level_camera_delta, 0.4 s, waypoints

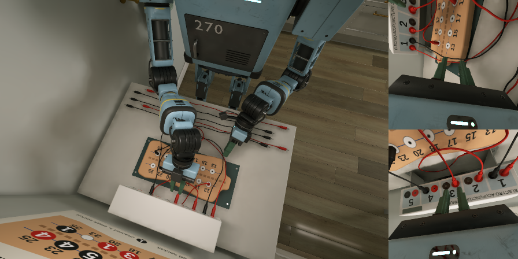R -93 686 19, -22 74 -64, 94 0 -33, 19. L 95 738 163, -42 69 -59, 24 71 66, 29. Base. Camera 836, -4 94 33, 100 5 0

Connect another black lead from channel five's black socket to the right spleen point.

R449502579501533500503 L574514520487493443500
